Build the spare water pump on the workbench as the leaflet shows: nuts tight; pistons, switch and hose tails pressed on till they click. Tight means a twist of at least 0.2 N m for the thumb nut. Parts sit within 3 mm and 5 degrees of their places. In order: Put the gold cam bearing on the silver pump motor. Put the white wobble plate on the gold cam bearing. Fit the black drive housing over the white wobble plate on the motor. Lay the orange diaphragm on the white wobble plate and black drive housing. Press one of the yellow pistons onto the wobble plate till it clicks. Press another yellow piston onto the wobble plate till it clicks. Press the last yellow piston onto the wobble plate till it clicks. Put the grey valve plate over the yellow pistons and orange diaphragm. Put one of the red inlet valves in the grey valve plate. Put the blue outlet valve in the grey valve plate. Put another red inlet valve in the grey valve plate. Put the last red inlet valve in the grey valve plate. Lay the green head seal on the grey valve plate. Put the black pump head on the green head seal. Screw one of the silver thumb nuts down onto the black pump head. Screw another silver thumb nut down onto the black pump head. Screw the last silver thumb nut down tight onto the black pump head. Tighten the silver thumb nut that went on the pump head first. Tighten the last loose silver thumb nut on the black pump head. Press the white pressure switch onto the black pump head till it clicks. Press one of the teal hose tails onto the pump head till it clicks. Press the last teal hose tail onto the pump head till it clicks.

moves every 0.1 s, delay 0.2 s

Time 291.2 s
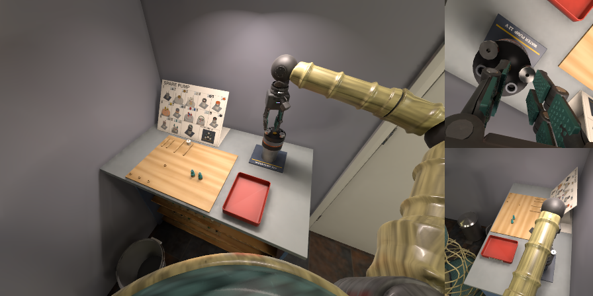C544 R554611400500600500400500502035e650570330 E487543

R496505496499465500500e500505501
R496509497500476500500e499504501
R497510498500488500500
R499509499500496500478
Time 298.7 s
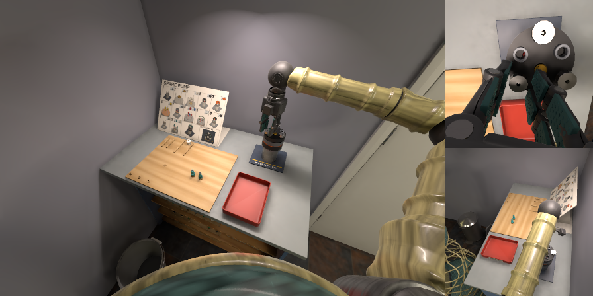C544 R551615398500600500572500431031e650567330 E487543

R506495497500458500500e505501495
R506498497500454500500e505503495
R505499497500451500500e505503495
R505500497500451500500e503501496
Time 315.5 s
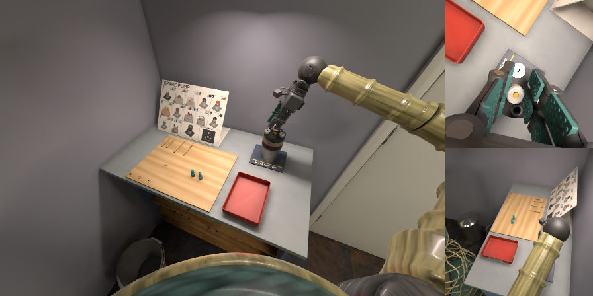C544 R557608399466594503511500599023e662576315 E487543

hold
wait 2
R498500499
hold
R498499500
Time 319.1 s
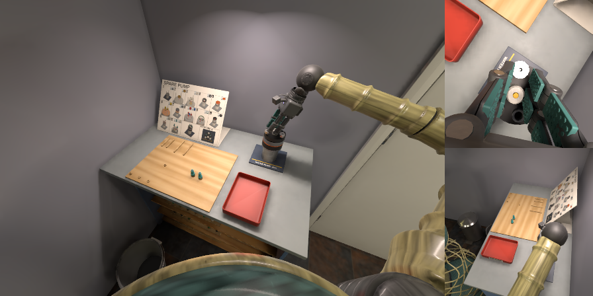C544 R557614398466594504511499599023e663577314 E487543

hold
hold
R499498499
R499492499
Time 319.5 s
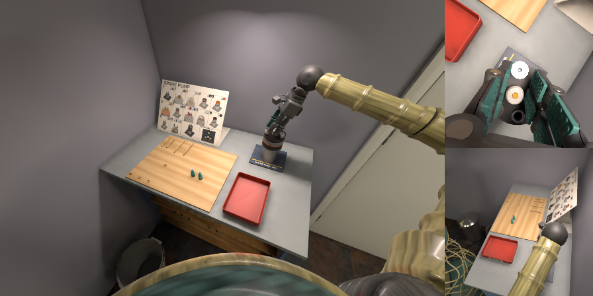C544 R557614398466594504511499599029e663577314 E487543

R497486499
R487483496499500499500
R474484492499500498493
R459490488500500496500
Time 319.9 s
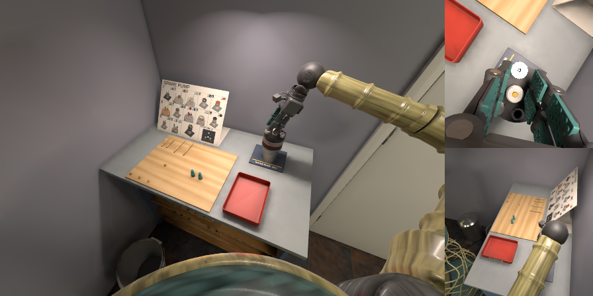C544 R556611398466594504511499599029e663576314 E487543

R449497485500500495500e475494532
R447505484499500495500e471496535
R449512484499500495500e470498534
R451516485499500495500e469498533
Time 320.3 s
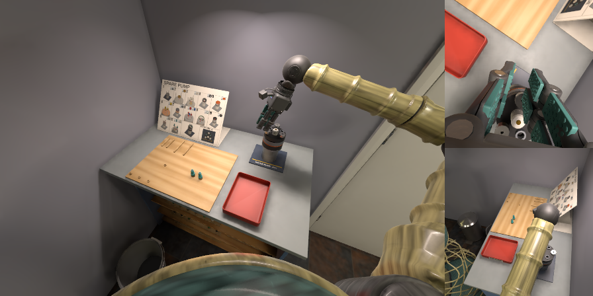C544 R541606394471596504511499599022e656572325 E487543

R452520485499500495500e466499533
R453521486500500494500e465499532
R453522486500500494500e462499532
R453522485499500494500e459500532
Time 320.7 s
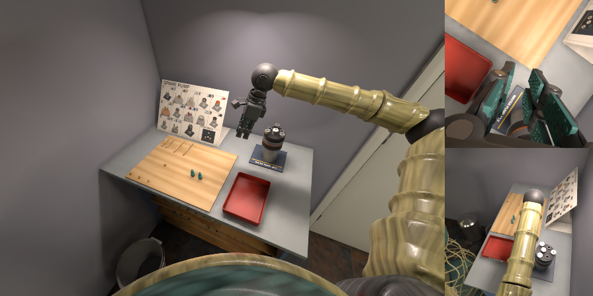C544 R520613387479598502511500599022e642572339 E487543

R454522486499500494500e456502531
R454523485499499494500e453503530
R454522486500500495500e452502527
R454521486500500495500e451503525
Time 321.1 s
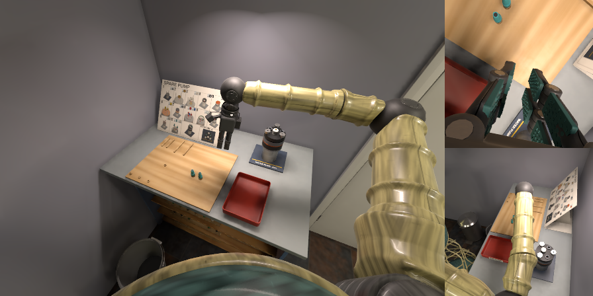C544 R500623381488599501511500599022e624572353 E487543

R455521486500500495500e449506523
R457520487500500496500e453504519
R461519487500500497500e458504515
R468515490500500498500e466504511
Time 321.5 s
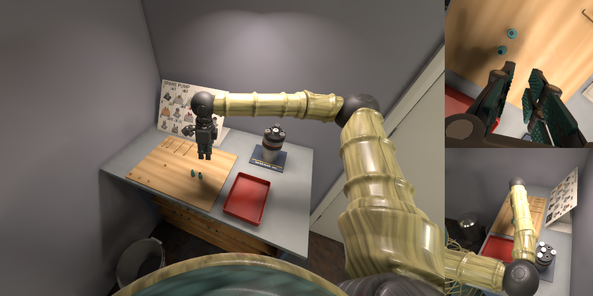C544 R480633375496600501511500599022e602574364 E487543

R475511492500500499500e473505508
R484508495e482505505
R491504497500500500500
R496502498
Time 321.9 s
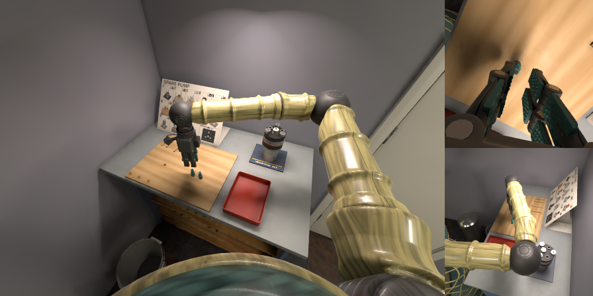C544 R466639370500600500511500599022e586575370 E487543

hold
hold
hold
hold
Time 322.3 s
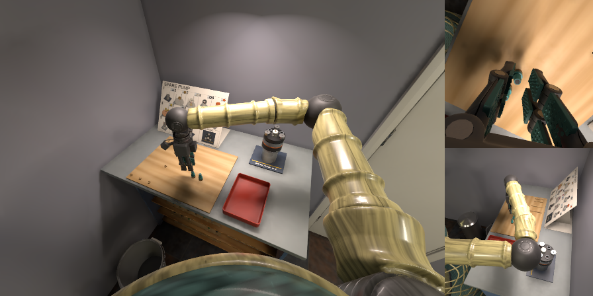C544 R463643369500600500511500599022e583578370 E487543

hold
R501500500
hold
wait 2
R499506500500504500500e499507500
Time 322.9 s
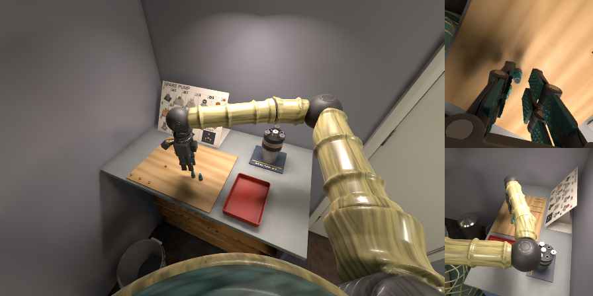C544 R464643370500600500511500599022e584578370 E487543

R498513501500508500500e498509502
R498521501500508499500
R498523502500507500500e497512501
R499521500500505500500e499514500
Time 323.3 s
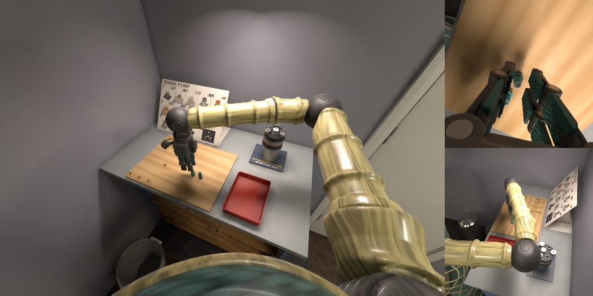C544 R463644370500600500518500598022e583578370 E487543

R501512501
R501505500
R500502499
hold
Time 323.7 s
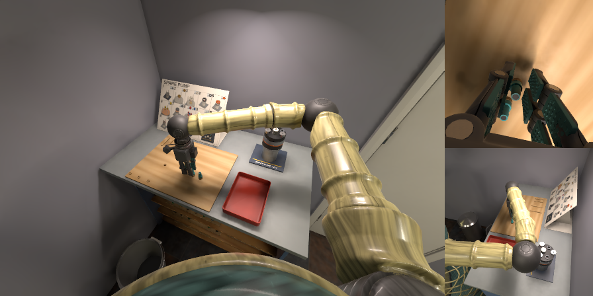C544 R463651370501600500524500597022e582581371 E487543

R499500500500500500484
hold
hold
hold
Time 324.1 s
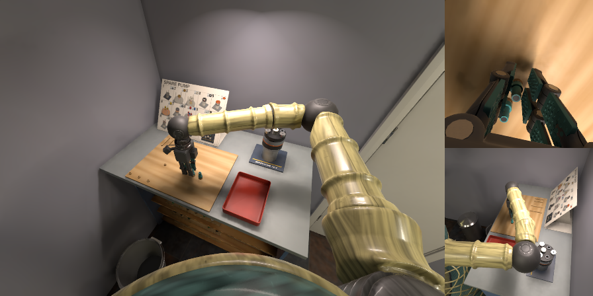C544 R463652370501600500524500597013e582582371 E487543

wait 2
R500494500
R500486500
R501473500e503490500
R505464502
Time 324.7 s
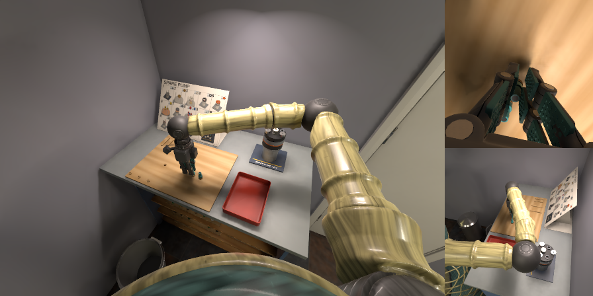C544 R463651370501600500524500597012e582581371 E487543

R519460508500501500500e519480494
R533462513500503500500e534482490
R545465518499505500500e543485486
R549470521499507500500e543487484
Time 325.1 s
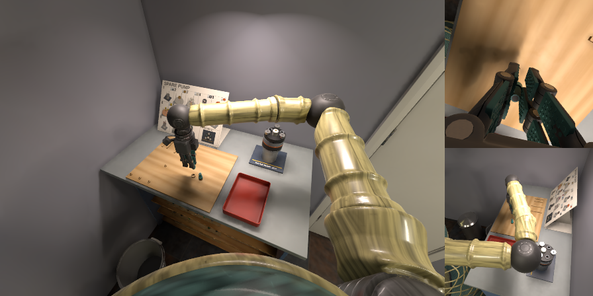C544 R467638372500600500524499597012e587575370 E487543

R550475521500508499500e544491482
R550474521500508499500e544490480
R551474521500508499500e541490479
R551474521500509499500e540492478
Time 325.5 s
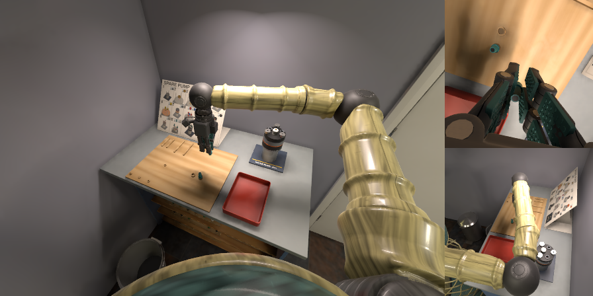C544 R486625380500600500533500594012e606570363 E487543

R550474521500509499500e536491478
R549475521500509500500e533493478
R550474521500509500500e531495478
R551476520500508499500e529495478
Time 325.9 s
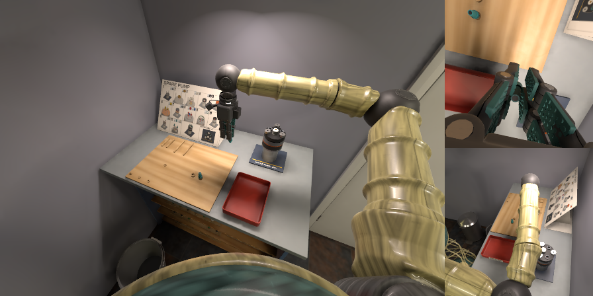C544 R508614389500600500545500589012e623566353 E487543

R552480522500508499500e526496479
R551485522500508499500e525498479
R549492521500507499500e522501481
R544499518500505499500e519503483
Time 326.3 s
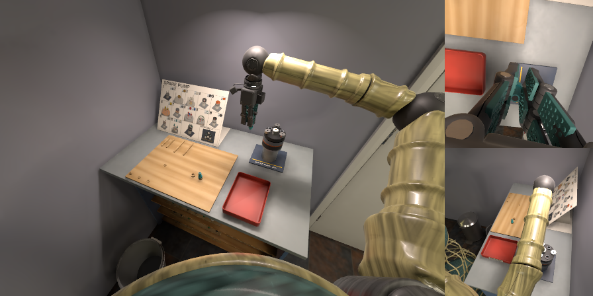C544 R531603399500600500556500583012e636564343 E487543

R535506514501503499500e516507486
R525511511501502500500
R513512506
R504510502
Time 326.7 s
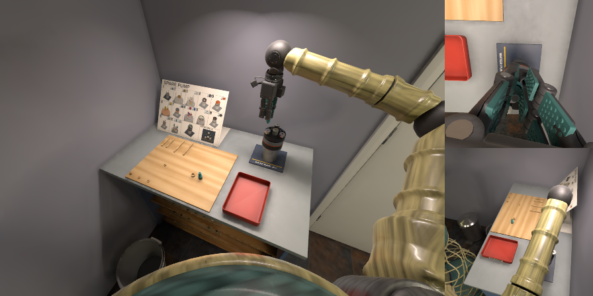C544 R550602407500600500562500578012e644565336 E487543

hold
hold
hold
R499500499
